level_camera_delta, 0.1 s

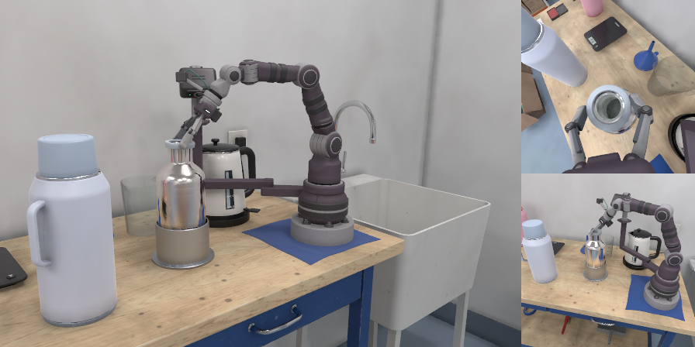R -179 177 1051, -58 78 -21, -34 0 94, 67. Camera 458, 0 23 97, 100 -1 0

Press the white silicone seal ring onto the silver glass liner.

R501503501502500497483
